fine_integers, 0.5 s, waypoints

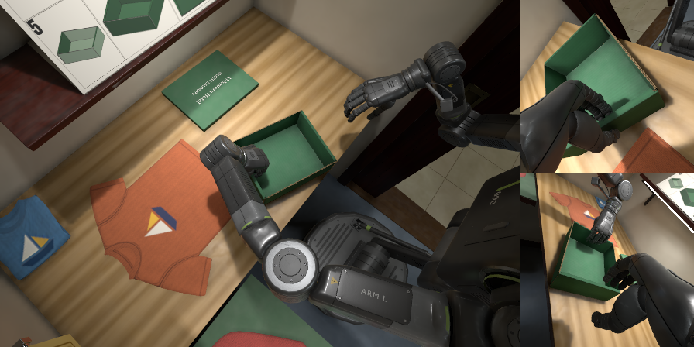R 399 -128 183, 12 16 -98, 60 77 20, 52, tips 15 13 125, 21 80 126, 4 80 125, -12 81 121, -27 83 110. L 543 166 50, 3 9 -100, 36 93 10, 11, tips 15 -28 125, 21 -56 125, 4 -53 126, -13 -52 122, -27 -57 109. Base. Camera 368 413 857, 19 -31 -93, -76 -64 6
39896,-12786,18323,9893,28985,3008,5189,1481,1347,12459,2097,8023,12556,391,8048,12544,-1249,8090,12146,-2711,8253,10954,54292,16592,5002,5722,30717,1546,1137,1511,-2815,12474,2100,-5650,12529,396,-5254,12562,-1285,-5189,12204,-2741,-5748,10888,0,0,0

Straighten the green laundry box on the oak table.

39898,-12779,18319,9892,28985,3011,5199,1486,1345,12460,2093,8043,12557,395,8055,12540,-1244,8033,12148,-2701,8215,10950,54301,16604,4995,5718,30718,1545,0,1812,-5679,11481,2005,-4218,11960,491,-4372,12169,-1184,-4929,12027,-2746,-4898,10892,-3,0,1
